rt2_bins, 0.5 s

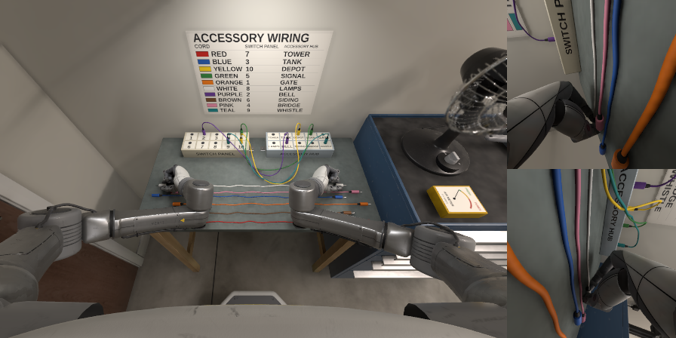R 550 -314 12, 0 -87 -50, 100 0 0, 0, tips 17 39 135, 17 62 136, 7 47 77, -11 43 69. L 547 332 12, -2 87 -50, -100 -2 0, 0, tips 17 -39 135, 17 -62 136, 7 -47 77, -11 -44 69. Base. Head 0 54. Camera 126 0 703, 58 0 -81, 0 -100 0

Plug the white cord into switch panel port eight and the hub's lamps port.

0 128 128 128 128 128 128 254 128 127 128 128 128 128 128 128 124 128 129 124 128 128 128 128 128 128 255 128 128 128 128 129 128 128 128 124 128 127 124 128 128 128 128 128
